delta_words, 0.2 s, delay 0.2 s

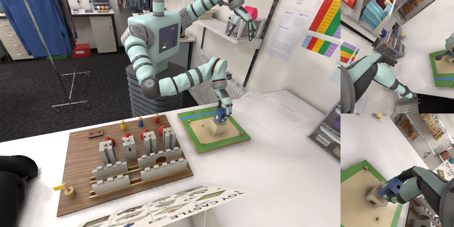R 250 477 571, 0 100 0, 32 0 -95, 35, tips 13 14 105, 18 62 105, 4 63 105. L 321 213 801, 0 100 0, -82 0 57, 81, tips 13 10 103, 18 -89 104, 3 -90 105. Base. Camera 1567, 2 65 76, 100 -4 0

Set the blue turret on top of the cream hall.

R down 10 close 14t501512498i500493499m500496499 L right 0 tipaway 0 B500500500
